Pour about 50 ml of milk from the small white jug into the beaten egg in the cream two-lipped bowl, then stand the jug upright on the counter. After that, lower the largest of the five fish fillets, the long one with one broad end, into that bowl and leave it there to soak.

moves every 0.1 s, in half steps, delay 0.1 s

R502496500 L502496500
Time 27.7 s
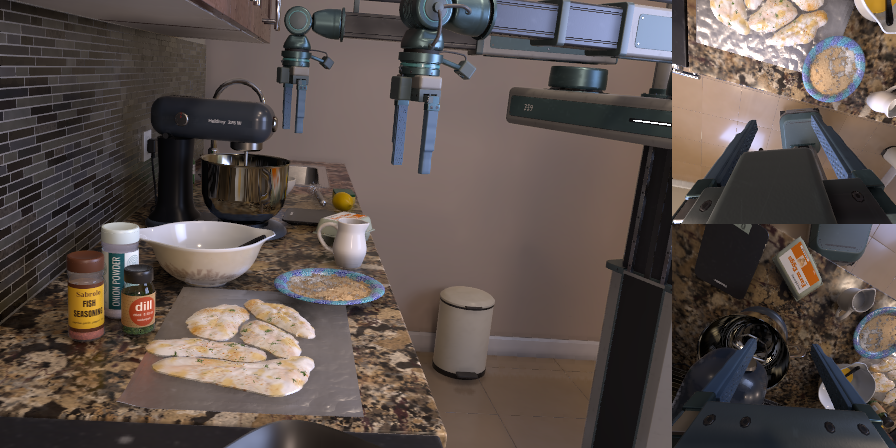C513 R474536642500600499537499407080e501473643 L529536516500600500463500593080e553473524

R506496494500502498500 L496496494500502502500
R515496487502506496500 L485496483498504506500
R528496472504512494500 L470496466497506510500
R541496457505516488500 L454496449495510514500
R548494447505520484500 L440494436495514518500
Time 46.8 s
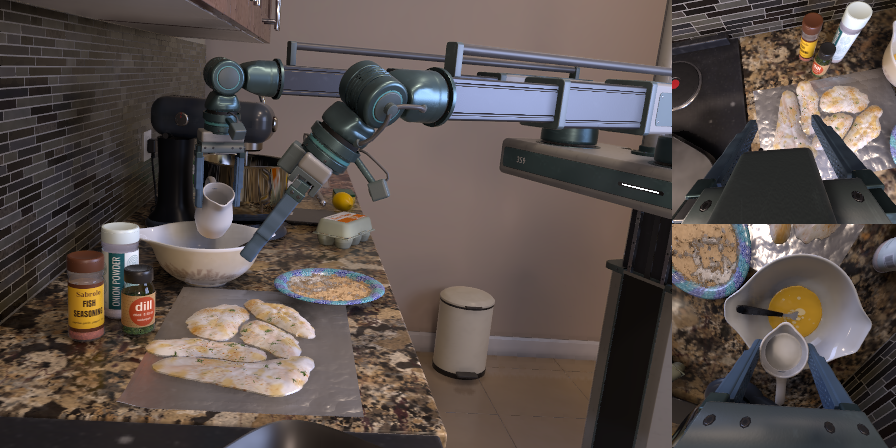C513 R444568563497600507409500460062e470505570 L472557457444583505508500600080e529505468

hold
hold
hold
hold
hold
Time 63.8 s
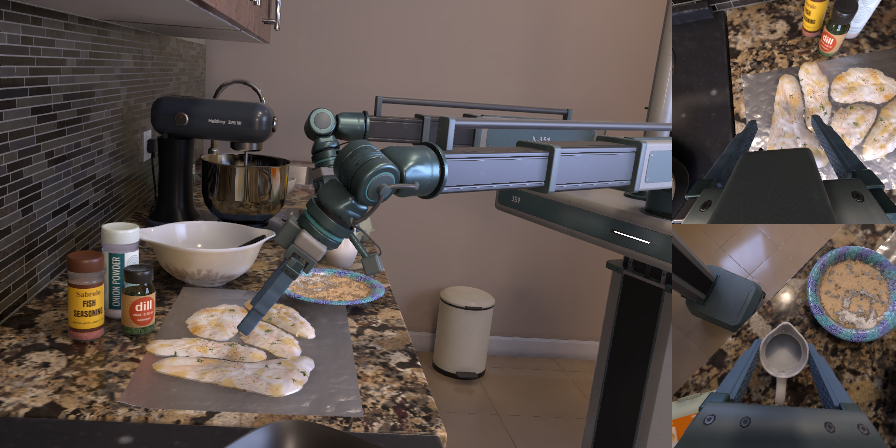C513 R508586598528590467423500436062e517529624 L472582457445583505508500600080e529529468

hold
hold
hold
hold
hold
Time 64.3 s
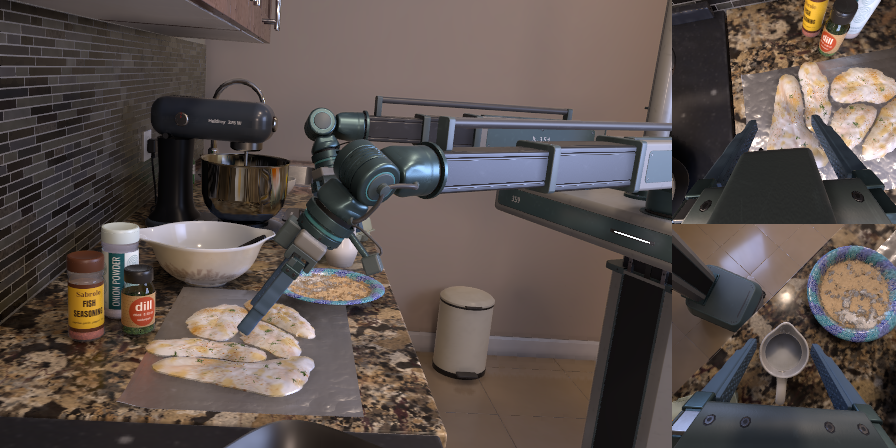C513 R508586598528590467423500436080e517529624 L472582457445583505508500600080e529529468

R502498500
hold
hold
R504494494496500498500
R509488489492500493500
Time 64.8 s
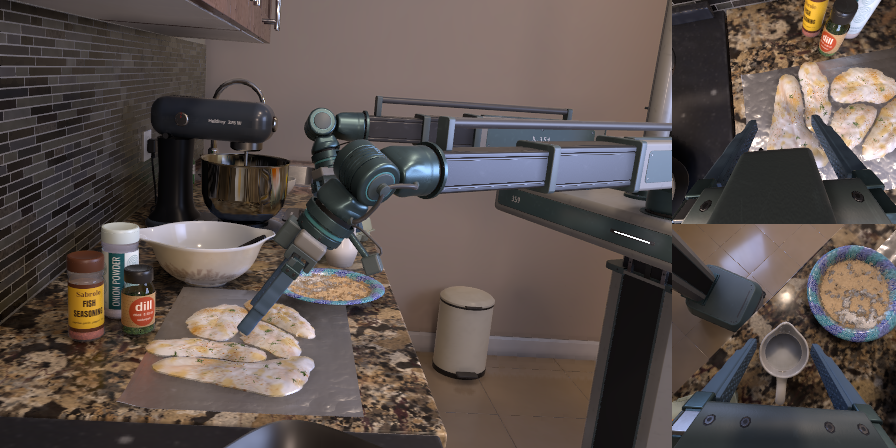C513 R508586598528590467423500436080e517529624 L472582457445583505508500600080e529529468

R515478481485500487500
R520468475479502482500
R524462472477502480500
R528456470475502480500
R528450468473504480500
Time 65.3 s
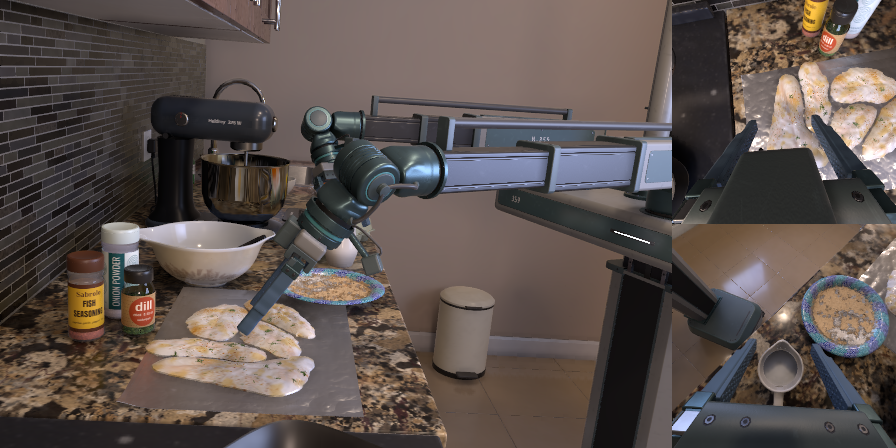C513 R512580592538581455423500436080e514529625 L472582457445583505508500600080e529529468

R530448468473506480500
R538448471475512480500
R546450477477516482500
R549454485479522486500
R551460490481526491500
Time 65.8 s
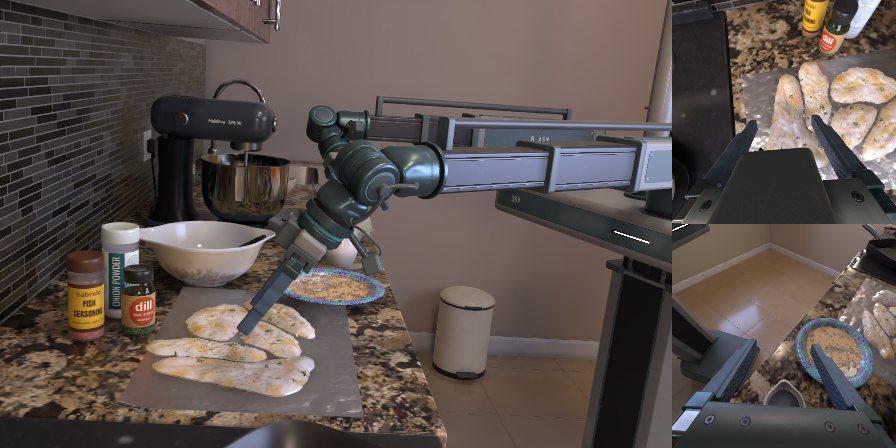C513 R522567584546560435418501443080e519529629 L472582457445583505508500600080e529529468

R550466496484526493500
R546474503488526495500
R541482509492526495500
R537486511494524498500
R527492510496518500500
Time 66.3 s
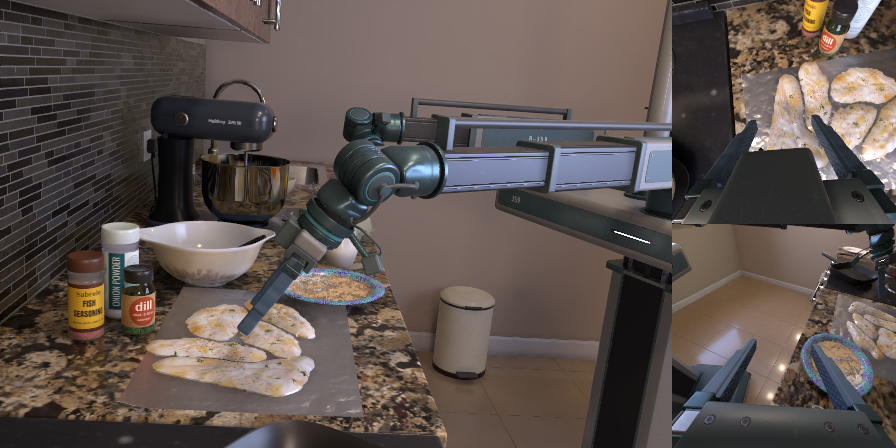C513 R534560584531548418406500465080e541529637 L472582457445583505508500600080e529529468

R518496507498512500500
R508498505
hold
hold
hold
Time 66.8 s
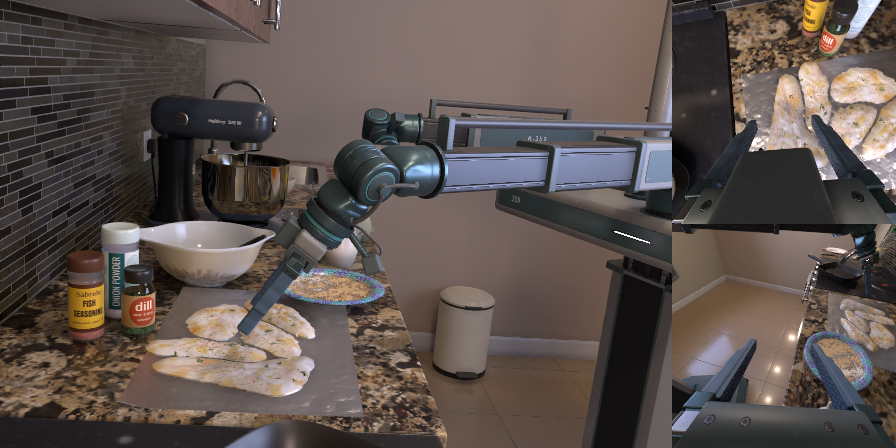C513 R538559585523547415403500475080e550529640 L472582457445583505508500600080e529529468

L500500502500500498500
L496506502498500494500
L492512501499498488500
L490516501499498482500
L488518501500498478500
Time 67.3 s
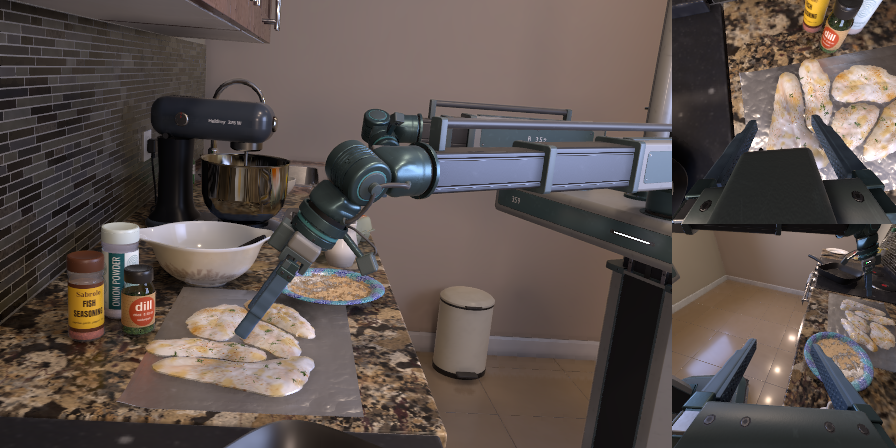C513 R538559585523547415403500474080e550530640 L471584458449586504507500600080e525530468

L486518503498498476500
L486514503498500478500
L490510501499500480500
L494506502499498486500
L498500504499498490500
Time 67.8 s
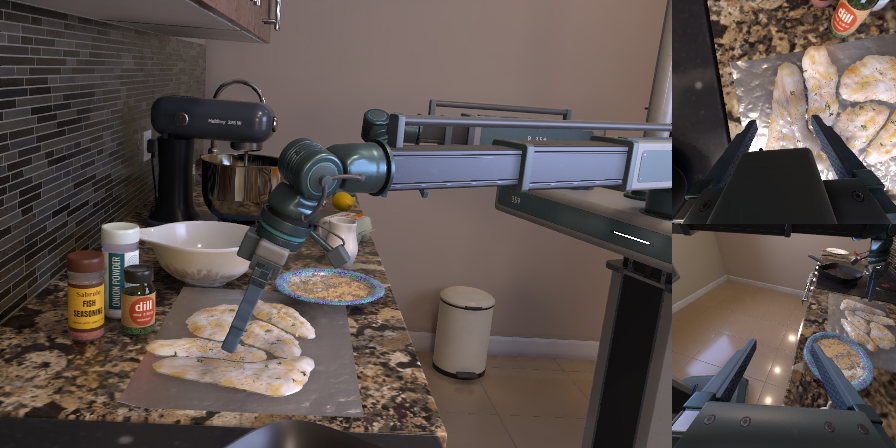C513 R538559585523547415403500474080e550530640 L467589458467594502506500600080e510530468

L502498504
hold
hold
hold
L502494496
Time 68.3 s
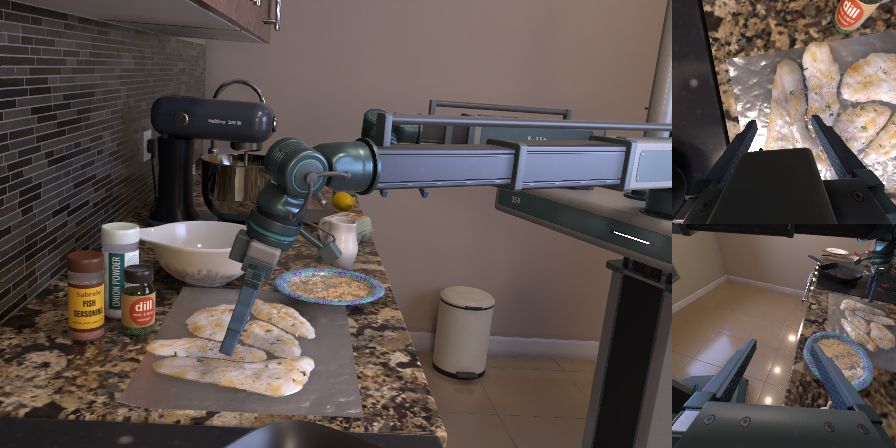C513 R538559585523547415403500474080e550530640 L467590458471596502505500600080e507530469

L504494494
hold
hold
hold
R502502500 L502500500
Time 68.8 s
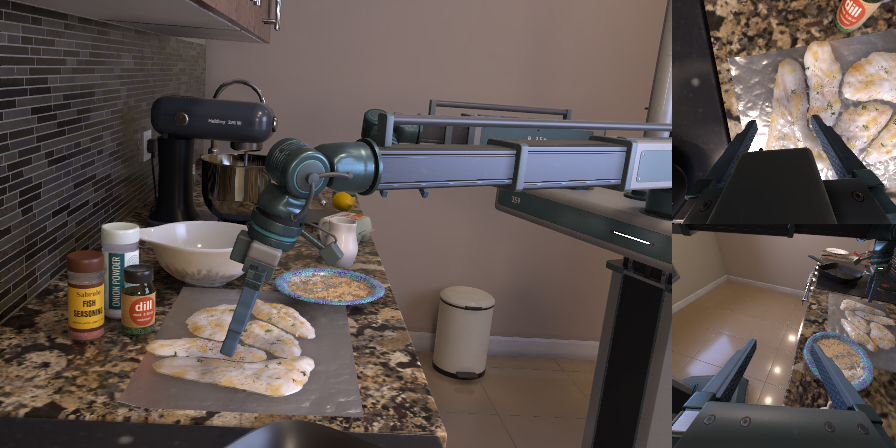C513 R538559585523547415403500474080e550530640 L467590457471596502505500600080e508530468

R502514500e500516500 L502512500e498516500
R502532500e500532498 L502530500e498532500
R502544500e500542498 L502542502e496542500
R502548500e500546498 L502546502e496546500
R502544502e500544500 L502544500e498544500
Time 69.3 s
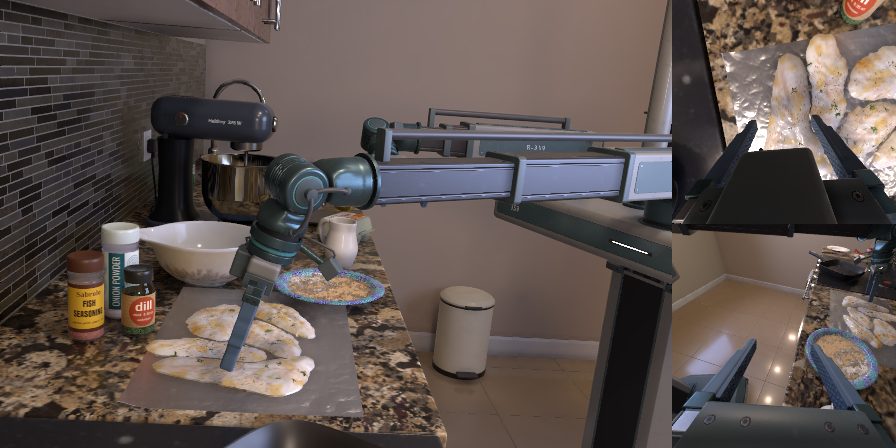C513 R538566585523547415403500474080e550536640 L467596457471596502505500600080e508536468

R502534502e500538502 L502532500e500538500
R502516502e500520500 L502514500e500520500
hold
hold
hold
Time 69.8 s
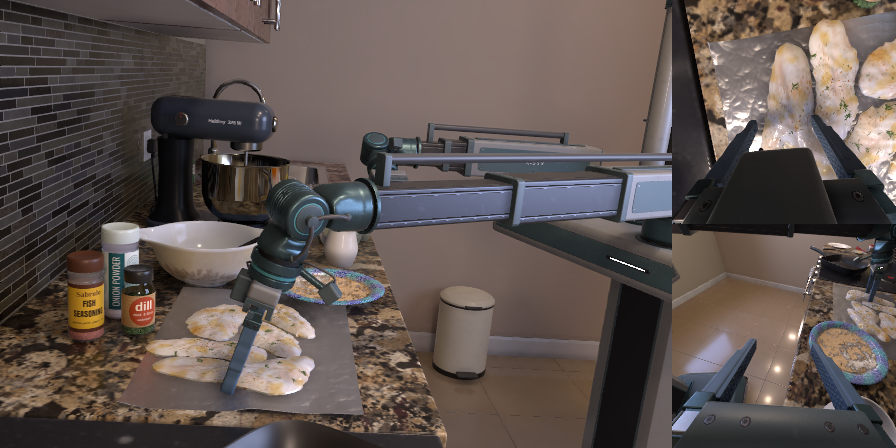C513 R538573586523547415403500474080e549543640 L468603458471596502505499600080e508543468

R500500498
hold
hold
R500496498 L500498500
R500494498 L500494500
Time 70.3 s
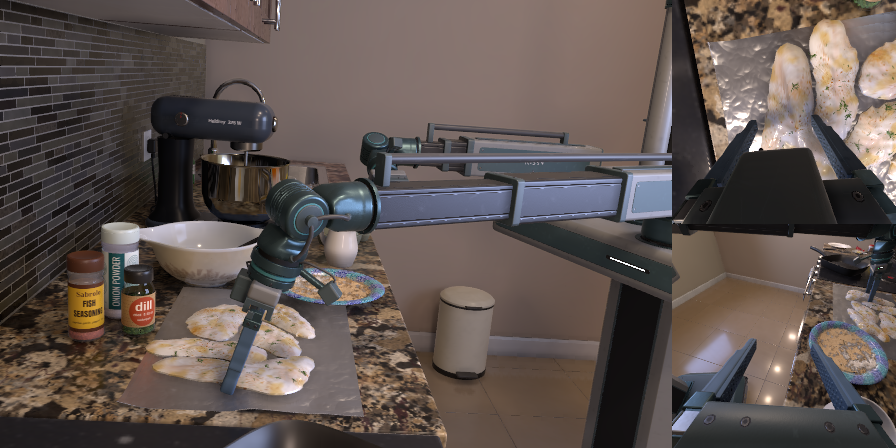C513 R538573586523547415403500474080e549543640 L468603458471596502505499600080e508543468

R500494500
L500494500
hold
R502496500
hold
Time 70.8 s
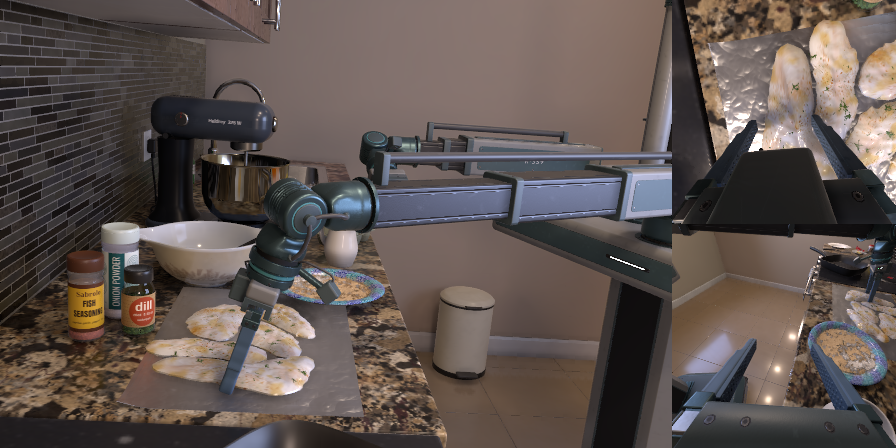C513 R538572585523547415403500474080e549543640 L467603458471596502505499600080e508543468

hold
L502496500498500500497
hold
hold
L502496500500500500497
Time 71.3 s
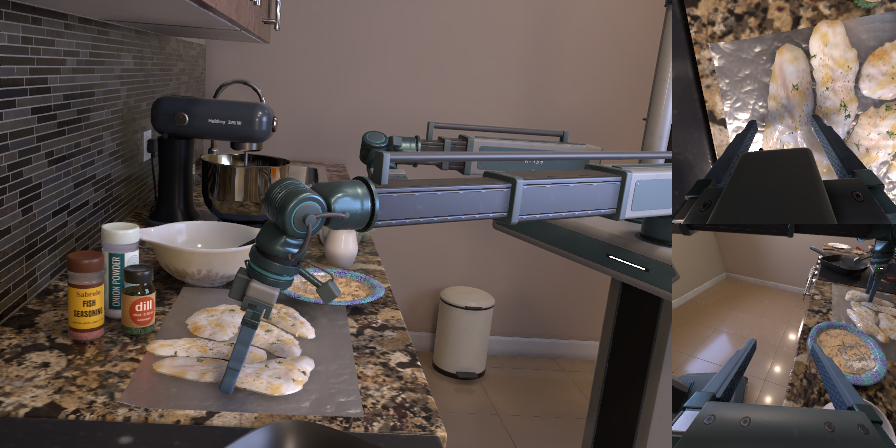C513 R538572585523547415403500474080e550542640 L467603458471596502505500600078e508542468

hold
L500496498498500500497
hold
L502496498500500500497
L502496498
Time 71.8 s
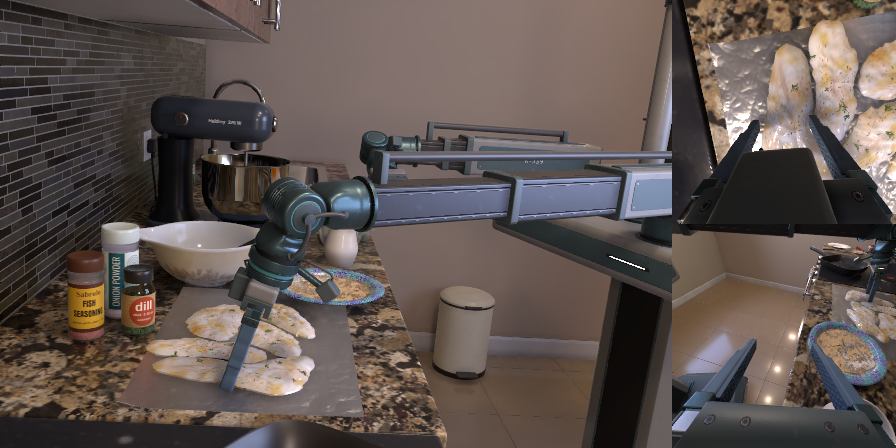C513 R538572585523547415403500474080e550542640 L467603458471596502505500600073e508542469

L502496498498500500497
hold
L502496498498500500497
hold
L500496498500500500497
